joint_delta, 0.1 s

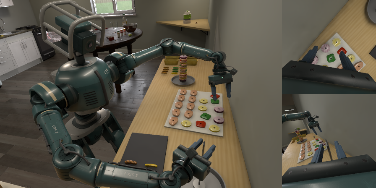R joints 79 21 -90 50 0 52 -101, 641 9 218, 16 99 -3, 99 -16 0, 36. L joints 115 55 -125 65 -59 68 -39, 581 426 180, 26 -22 -94, -65 -76 0, 72. Torso joints 378. Base. Camera 764 -464 704, -56 67 -50, 80 60 -9

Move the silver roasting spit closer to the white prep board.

R500488502492498495501500 B500500500
